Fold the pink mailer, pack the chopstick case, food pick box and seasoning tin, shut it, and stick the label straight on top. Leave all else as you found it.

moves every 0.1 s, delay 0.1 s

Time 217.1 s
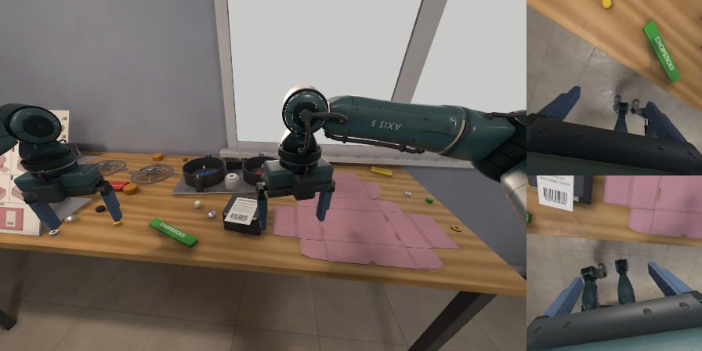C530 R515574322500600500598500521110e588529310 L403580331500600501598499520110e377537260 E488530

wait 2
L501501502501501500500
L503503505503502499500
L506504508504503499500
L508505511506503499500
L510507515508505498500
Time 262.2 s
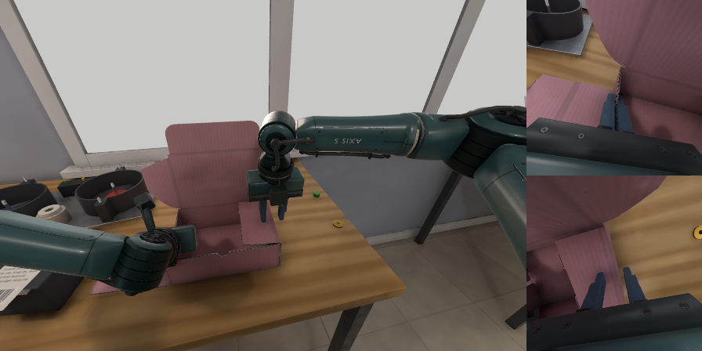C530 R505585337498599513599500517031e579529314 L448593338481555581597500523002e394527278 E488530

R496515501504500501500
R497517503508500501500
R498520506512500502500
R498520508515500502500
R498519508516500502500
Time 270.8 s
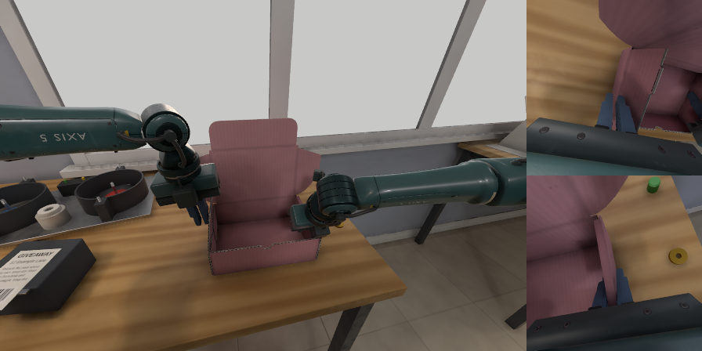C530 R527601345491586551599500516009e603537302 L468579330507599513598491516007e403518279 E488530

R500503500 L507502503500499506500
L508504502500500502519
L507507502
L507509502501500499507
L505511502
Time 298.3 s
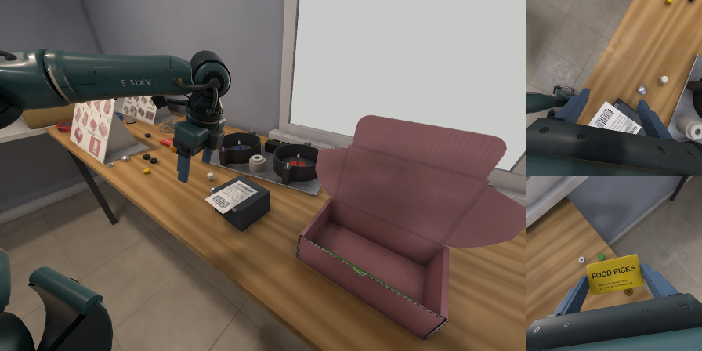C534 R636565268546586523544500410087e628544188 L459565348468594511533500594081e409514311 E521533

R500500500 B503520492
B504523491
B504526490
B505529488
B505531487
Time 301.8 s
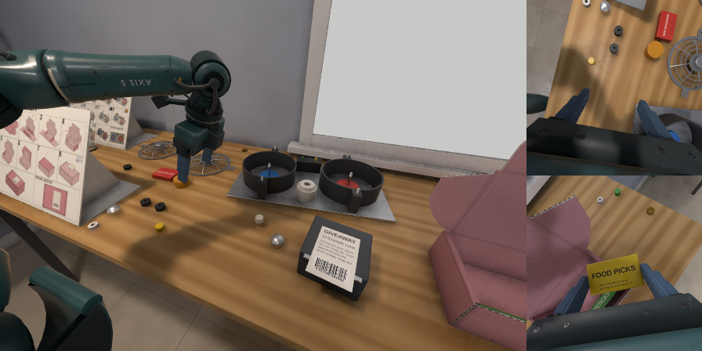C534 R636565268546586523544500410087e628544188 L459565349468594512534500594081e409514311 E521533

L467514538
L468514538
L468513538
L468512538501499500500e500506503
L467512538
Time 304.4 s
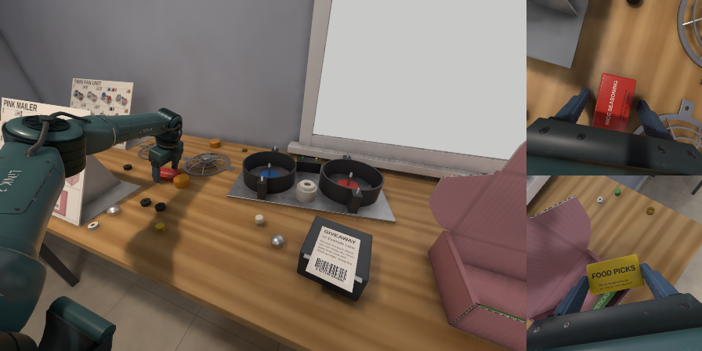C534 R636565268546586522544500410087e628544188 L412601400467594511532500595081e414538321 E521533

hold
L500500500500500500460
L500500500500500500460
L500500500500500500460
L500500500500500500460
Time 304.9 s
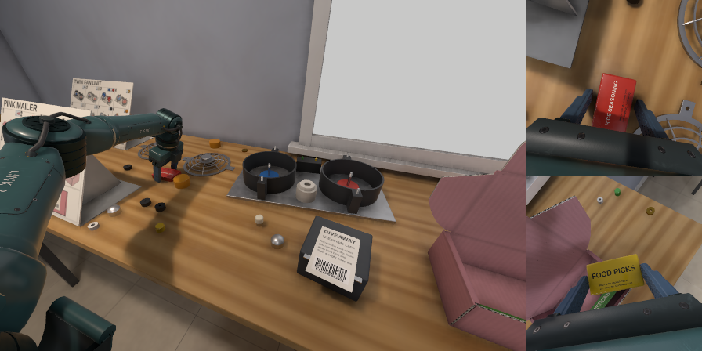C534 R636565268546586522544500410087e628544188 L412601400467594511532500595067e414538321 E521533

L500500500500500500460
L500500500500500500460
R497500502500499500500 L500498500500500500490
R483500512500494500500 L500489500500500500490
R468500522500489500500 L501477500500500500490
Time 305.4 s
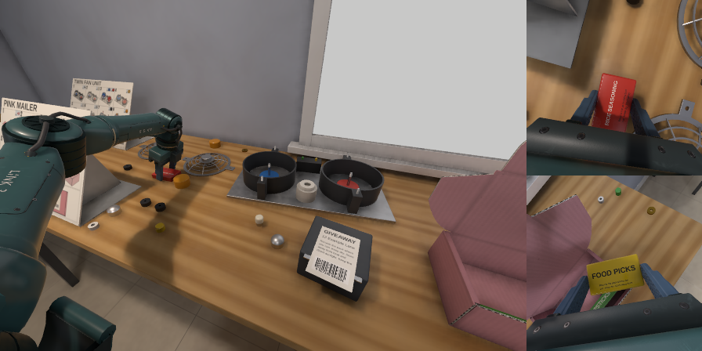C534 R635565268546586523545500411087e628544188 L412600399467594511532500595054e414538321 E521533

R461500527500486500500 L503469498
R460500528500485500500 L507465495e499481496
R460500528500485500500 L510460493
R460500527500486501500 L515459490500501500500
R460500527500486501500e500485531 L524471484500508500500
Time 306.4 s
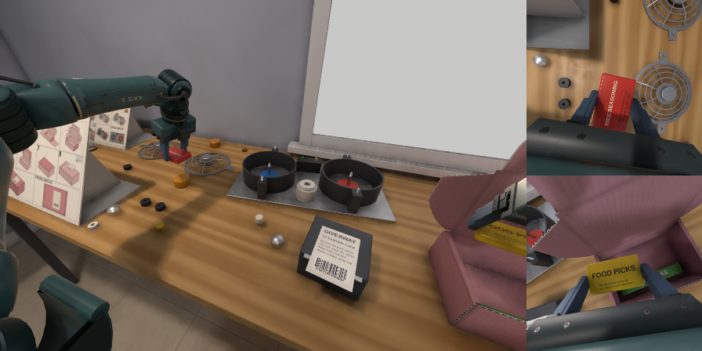C534 R594565298529586543583499445087e629529220 L433574385471594520558500581054e406524313 E521533

R460500528500486501500 L538492475499520499500
R463500526500487500500 L539492476499520500500
R476500516500491500500 L539492476500519500500
L540491476500519499500
L539490476500520499500e505491499
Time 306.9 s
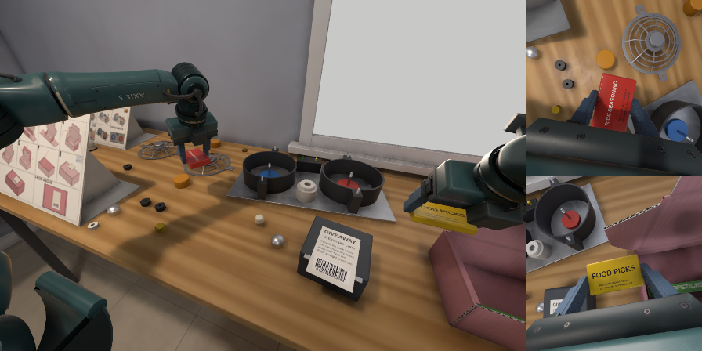C534 R577565310519586547593500463087e624525237 L454570372480594529583500555054e404521311 E521533

L539491476499520500500e507489500
L538492475499519500500e509491502
L536492477499518500500e510492503
R500500500 L522495486500511499500
L508498495500504499500
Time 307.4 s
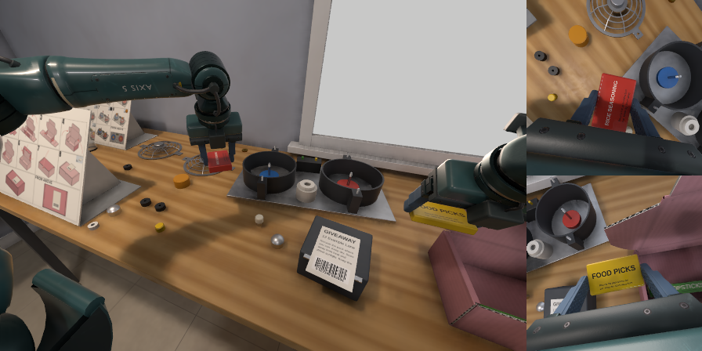C534 R577565310519586548593500463087e624525237 L473565360491594533597501524054e408517311 E521533

hold
hold
hold
B499498500
B499494499
B498490499
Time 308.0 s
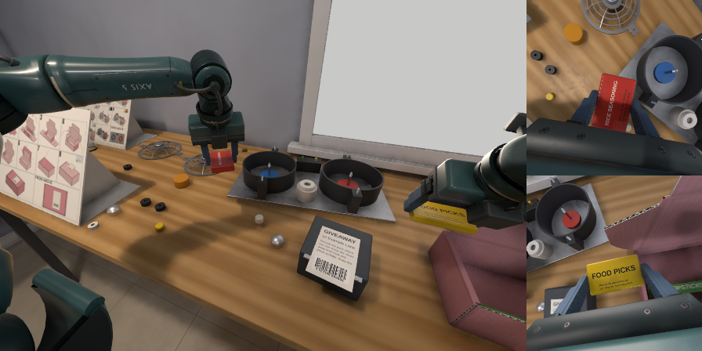C534 R577565310519586548593500463087e624525237 L474565359492594533597500523054e408516311 E521533

B496485499
B495482498
B494478498
B494475498
B493471497
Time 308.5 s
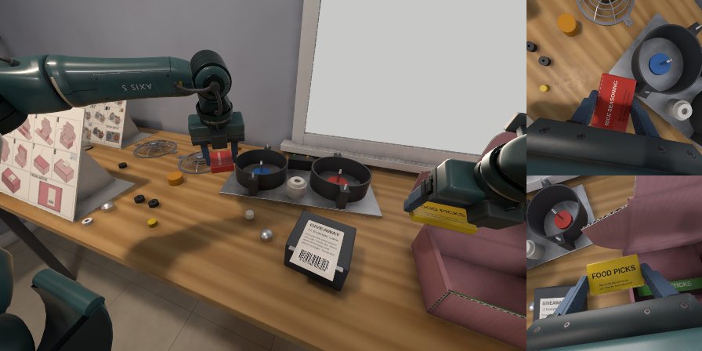C534 R577565310519586548593500463087e624525237 L474565359492594533597500523054e408516311 E521533

B492469496
B491467497
B491465497
B491463496
B490462496
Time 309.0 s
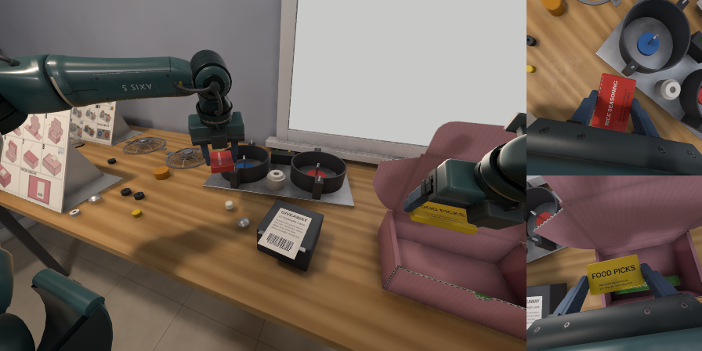C534 R577565310519586548593500463087e624525237 L474565359492594533597500523054e409516311 E521533

B490461496
B490461496
B490461496
B490462497
B491464497
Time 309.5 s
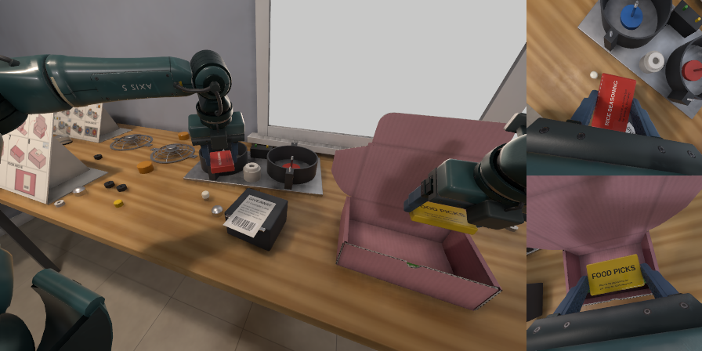C534 R577565310519586548593500463087e624525237 L473565359492594533597500523054e408516311 E521533

B491466497
B492467496
B492469497
B493472497
B494476498
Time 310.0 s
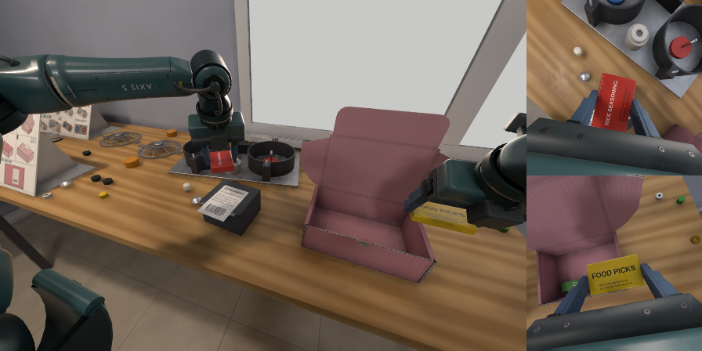C534 R577565310519586548593500463087e624525237 L473565359492594533597500523054e408516311 E521533

B495480498
B496483498
B496487499
B497491499
B499495500
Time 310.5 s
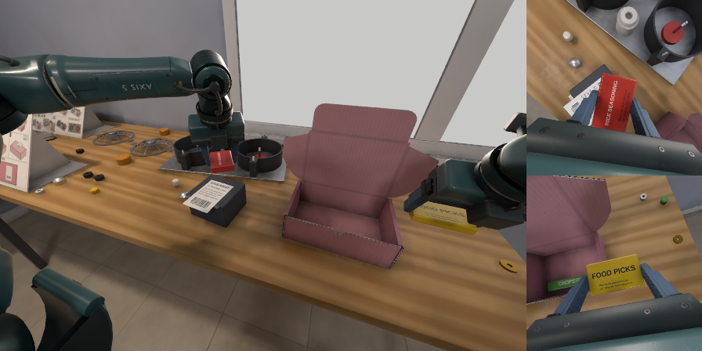C534 R577565310519586548593500463087e624525237 L473565359492594533597500523054e408516311 E521533

hold
hold
hold
hold
hold
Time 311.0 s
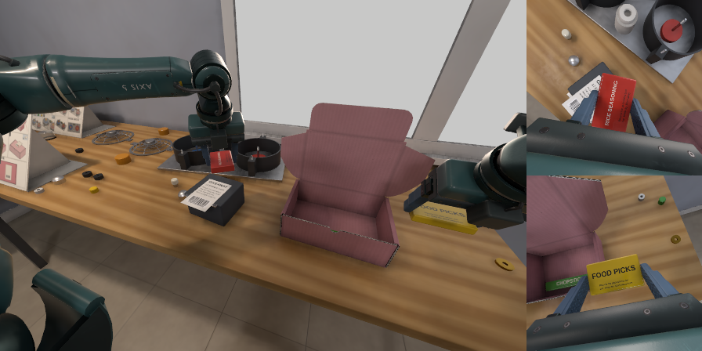C534 R577565310519586548593500463087e624525237 L473565359492594533597500523054e408516311 E521533

R486506517
R472512533
R465515541
R466514541501500500500
R466513540
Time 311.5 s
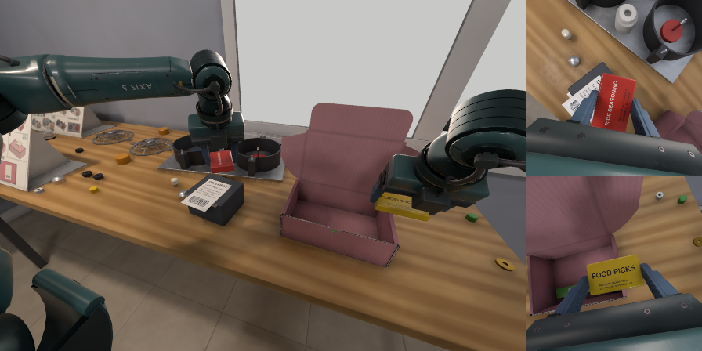C534 R566570323519586547593500463087e617525250 L473565359492594533597500523054e408516311 E521533

R468513538501500500500
R480508524
R493503509501500500500
hold
hold
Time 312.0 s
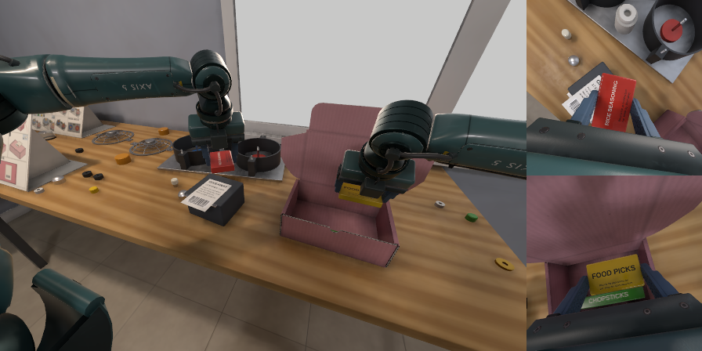C534 R556574336519586548593500463087e605526266 L473565359492594533597500523054e408516311 E521533

R500509500
R501519501
R502528502
R502532503
R501534502e499512504
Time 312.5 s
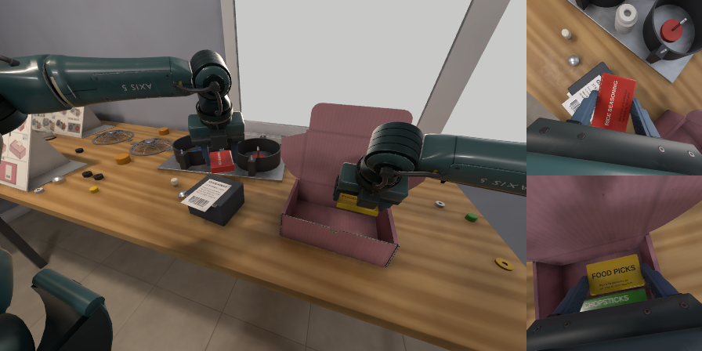C534 R556583337519586548593500463087e605530266 L473565359492594533597500523054e408516311 E521533

R501532502e500512503
R500524501
R500517501
R500513501
R501512501500500500510
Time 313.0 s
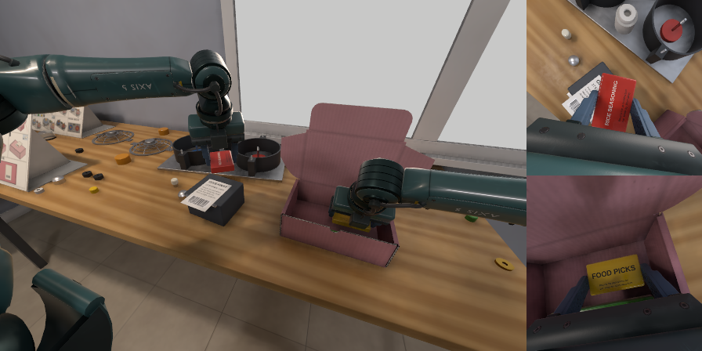C534 R557597338519586548593500463087e605536268 L473565359492594533597500523054e408516311 E521533

R501508501500500500506
hold
hold
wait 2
R500489499 L520503496500506500500
R500477499 L539506492500511500500
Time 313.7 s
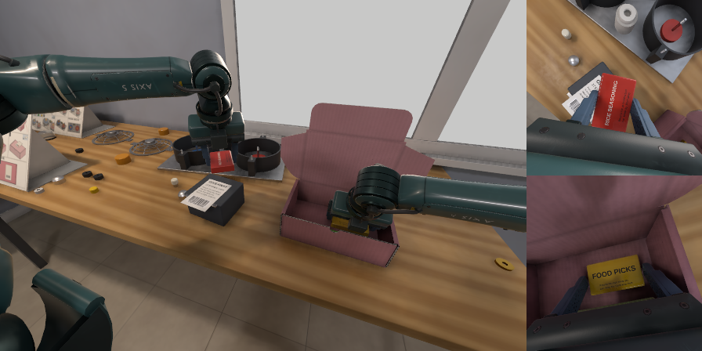C534 R557599338519586548593500463093e605538268 L473565359492594533597500523054e408516311 E521533

R500466498 L549507489500514500500
R498462497 L548507490500514500500
R498458496 L548507490500514499500e532495511
R502458495 L548507490500514499500e533495509
R520469490 L548507490500514500500e534497509
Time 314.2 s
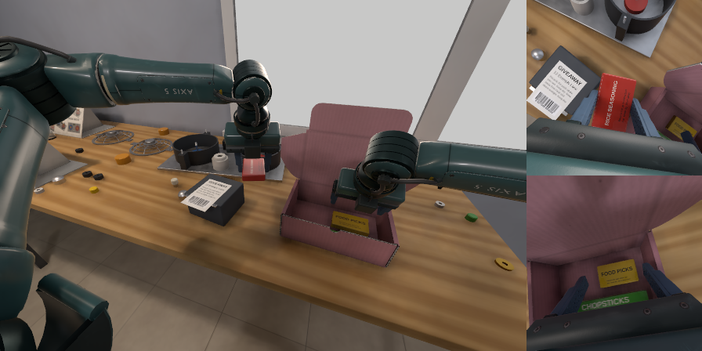C534 R556582337519586548593500463093e605530266 L497569354500594534600500500054e424514318 E521533

R539483484 L547507489500514500500e535500508
R549491482 L548507490501514500500e535501507
R549491481 L548507490500514500500e536503506
R549491482 L548507490500514499500e537504504
R550491482 L544507490500512499500
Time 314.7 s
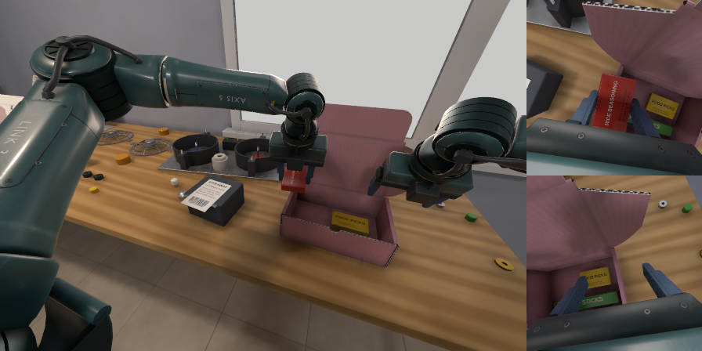C534 R575572329519586548593500463093e618527250 L522573348508594533597501474054e443514322 E521533

R550490482 L528504494500508499500
R549490481
R549491481
R546491483
R529495489
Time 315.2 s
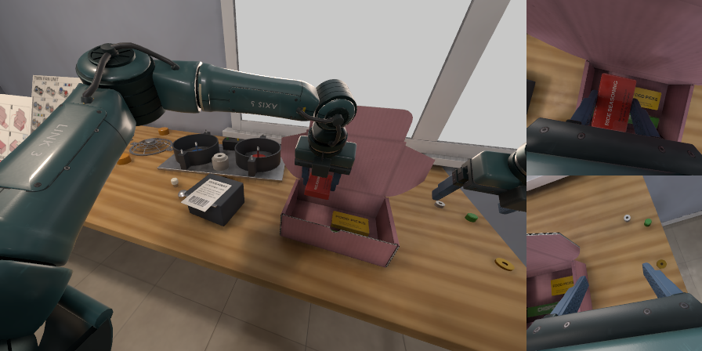C534 R601566318519586548593500463093e628531229 L535574346513594531593500462054e453515322 E521533

R511498496
hold
hold
L500509501
L500520502
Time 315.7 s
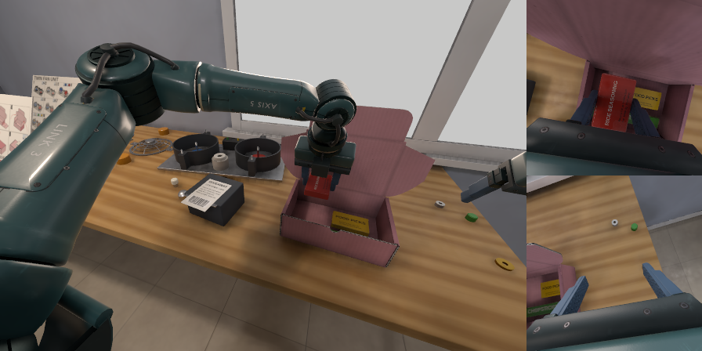C534 R609565315519586548593500463093e629533223 L534574346513594531593500462054e452515322 E521533

L500529502
L501531502
L501534502
L501532502
L500525501
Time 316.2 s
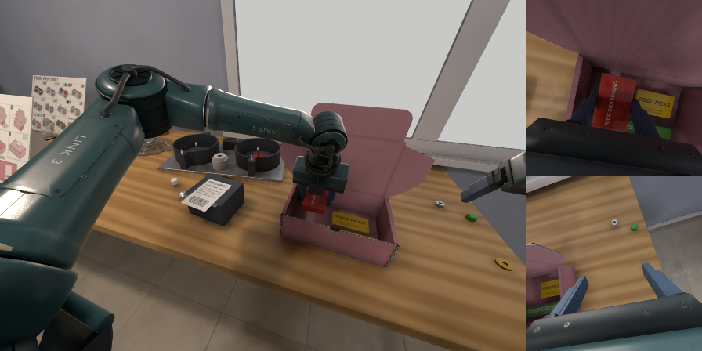C534 R609565315519586548593500463093e629533223 L535589347513594531593500462054e454522325 E521533

L501517501
L500513501
L500512501500500500510
L500507500500500500507
hold
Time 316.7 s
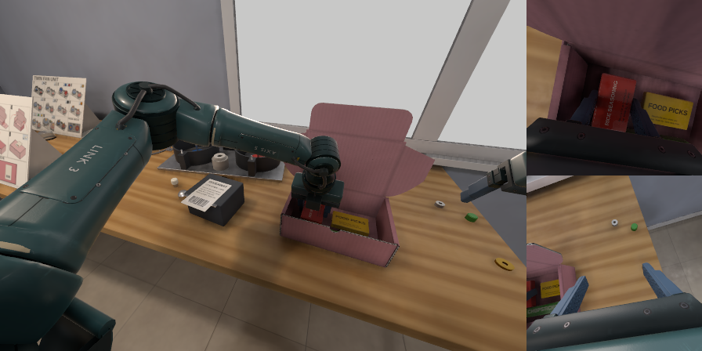C534 R609565315519586548593500463093e629533223 L535599347513594531593499462055e455527326 E521533

hold
hold
hold
R495492503498506506460 L500489500
R490484506495512511460e493485518 L500477500e499486496
R487479507494514513460 L499467499
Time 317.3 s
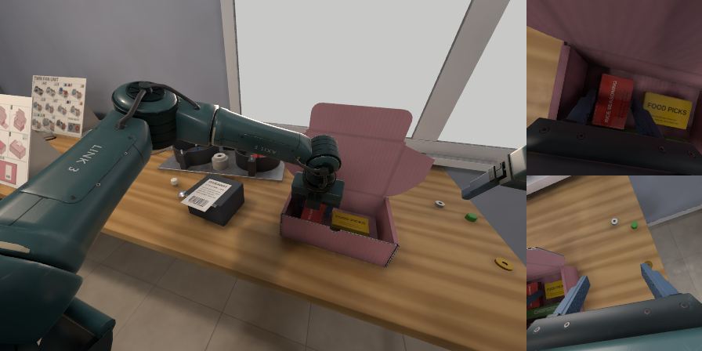C534 R607563316517588545590504458082e629532225 L535596347513594532593500462061e455527326 E521533

R488480506494514513466 L499462497
R488480506494514513500 L499458496
R488480507495514512500 L497457497500499500483
R488480507495514512500 L487467500496493499500
R488480507494514513500 L478478503493487497500
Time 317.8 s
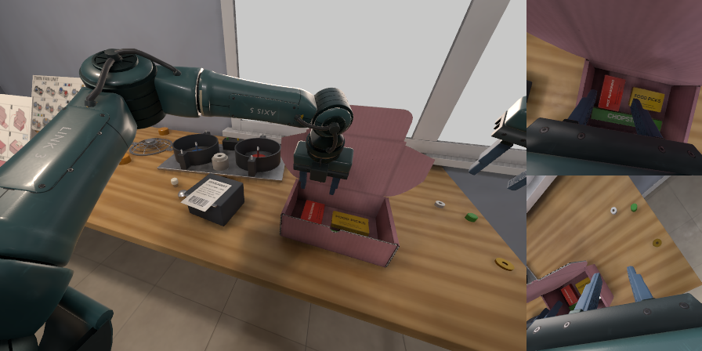C534 R601552320506594532574518435044e624524235 L534575346513594531593499464054e452517323 E521533

R487481507494514513500 L473484505491483496500
R488481507495514513500 L472484505491483496500
R488480506495514513500 L473484505491483497500
R488480506494514512500 L473484505490484497500
R488481507494514512500 L473484505490484496500e478496495
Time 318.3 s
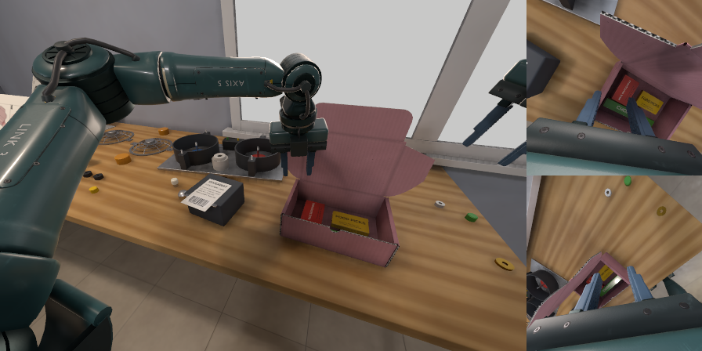C534 R595542323489597523548525416044e618519244 L520566348512597519599489494044e440515322 E521533

R488481507495514513500 L472483505491483496500
R488481507495514513500 L472484505491483497500
R489481507495514513500 L473484505491483497500
R488483509494514512500 L473484505491483496500
R488485510494514512500 L473484505491484496500
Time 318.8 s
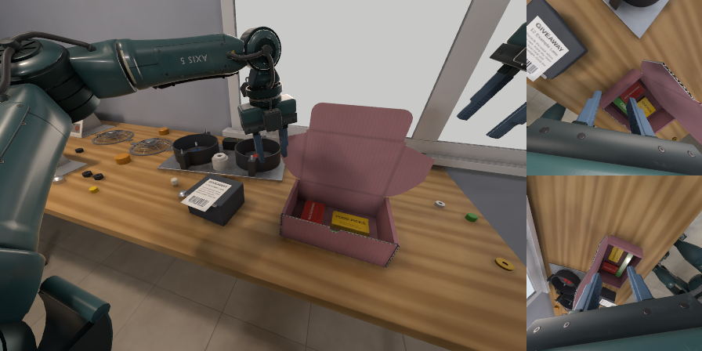C534 R589531327471594518519524405044e612515252 L505557351515599506595484527044e429514319 E521533

R488488512495514513500 L476485507491484496500
R489490514495514513500 L481486508491484497500
R490493516495514513500 L488488509490483497500
R489496518495513513500 L493490510490483496500
R489499520494514513500 L500493512491484496500
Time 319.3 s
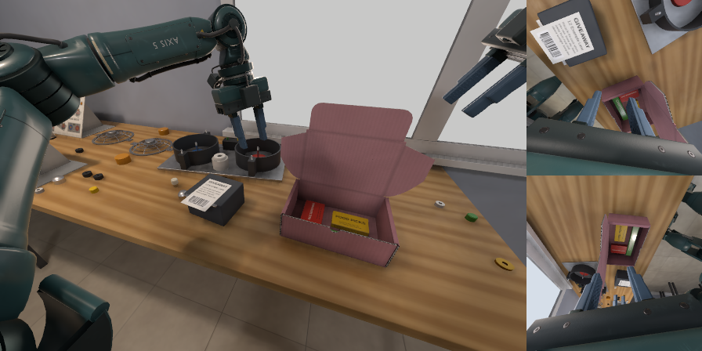C534 R583526335454587518489515402044e605514259 L495550355522597494581485557044e422515318 E521533

R489500521494514513500 L506495514492484497500
R489500521495514513500 L513497516491483497500
R490500520495513512500 L519498518491483496500e524499507
R494500513497508507500 L523499519491484496500e528499507
L525500519492484496500
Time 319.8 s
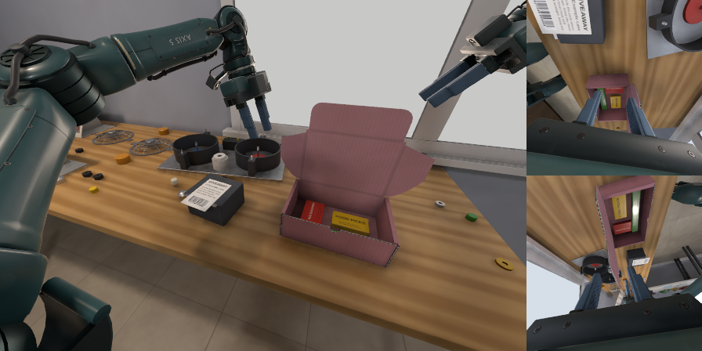C534 R577526345440577522464499407044e598516267 L501548364531594486559492581044e429515320 E521533

L526501519492483496500
L525500518492484497500
L515500512495490498500
hold
hold
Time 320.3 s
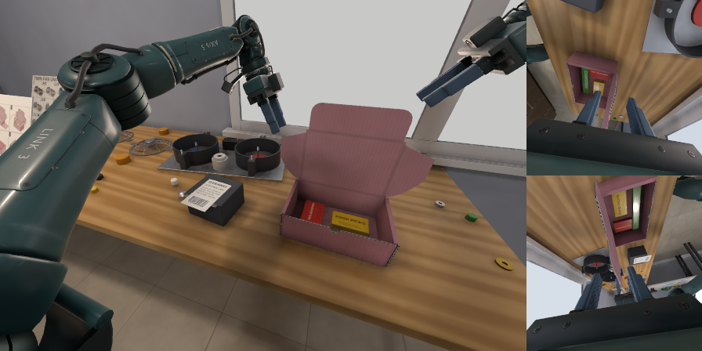C534 R577526346440577523463499407044e597517267 L511548371540590483537501593044e445518323 E521533

L500500500
R499502501500500500480 L502502500500500500480
R491511503 L506513498
R483522506 L511524495
R479528509 L513531494
